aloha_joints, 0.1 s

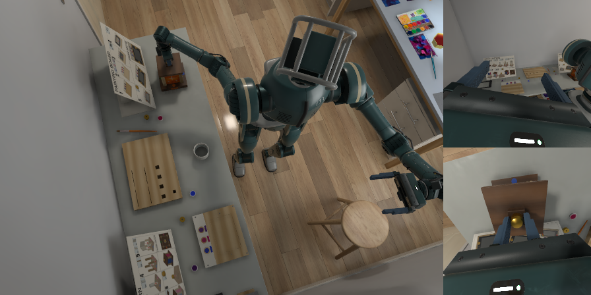R joints -57 3 123 71 -135 106 139, -386 -498 177, 0 1 -100, 99 13 0, 28. L joints 66 30 -18 78 -55 88 -57, 503 140 577, -9 -99 -7, -97 11 -24, 110. Torso joints 502. Base. Camera 561 -428 1571, -29 8 -95, 18 98 3
[1.160, 0.527, -0.307, 1.356, -0.963, 1.538, -1.001, 1.00, -0.992, 0.053, 2.148, 1.233, -2.352, 1.851, 2.434, 0.26, 0.502, 0.000, 0.000, 0.000]

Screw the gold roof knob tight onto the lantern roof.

[1.160, 0.527, -0.307, 1.355, -0.963, 1.538, -1.001, 1.00, -0.990, 0.052, 2.147, 1.234, -2.353, 1.849, 2.435, 0.42, 0.501, 0.000, 0.000, 0.000]
